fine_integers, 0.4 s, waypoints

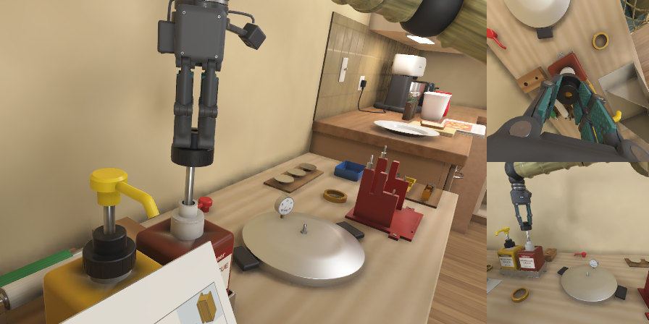R 718 150 308, -1 -1 -100, -68 73 0, 32. Camera 420 479 418, 52 -79 -32, -81 -57 11
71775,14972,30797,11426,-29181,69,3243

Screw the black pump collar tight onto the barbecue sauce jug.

71867,14990,26892,11443,-29182,32,0
